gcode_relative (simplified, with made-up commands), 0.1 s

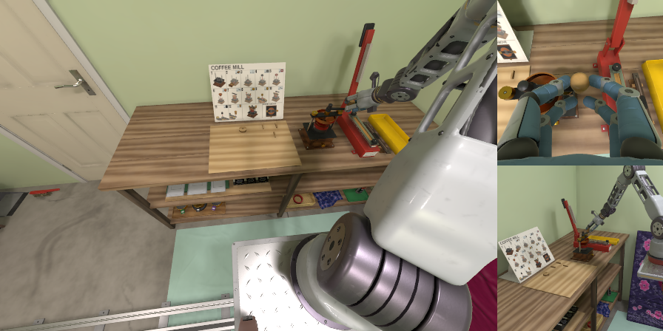R 803 -349 220, 66 -3 -75, -5 -100 0, 23, tips 19 -20 146, 18 20 146, -18 12 144, -18 -12 144. Base. Head -6 54. Camera 195 183 672, 58 -6 -81, -10 -99 0

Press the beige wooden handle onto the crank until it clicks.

G91 G1 X0.0 Y0.0 Z0.0 A0.0 B0.0 C0.0 S8.2
